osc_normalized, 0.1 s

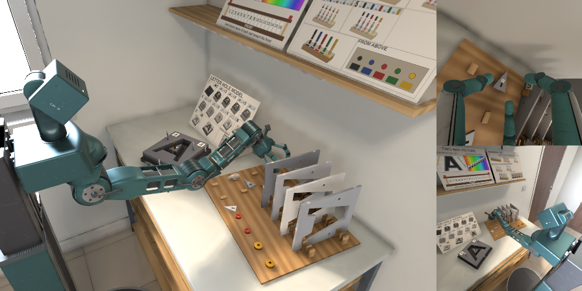R 801 -8 940, 62 -32 -72, -15 -94 30, 63, tips 0 -41 152, 34 20 152, -34 20 152. Base. Camera 55 -792 1713, 42 72 -55, 87 -50 1

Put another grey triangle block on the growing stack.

[-0.021, -0.012, -0.015, 0.195, 0.039, -0.218, 0.14, 0.000, 0.000, 0.000, 0.000, 0.000, 0.000, 0.000, 0.000, 0.000, 0.000, 0.000, 0.000]
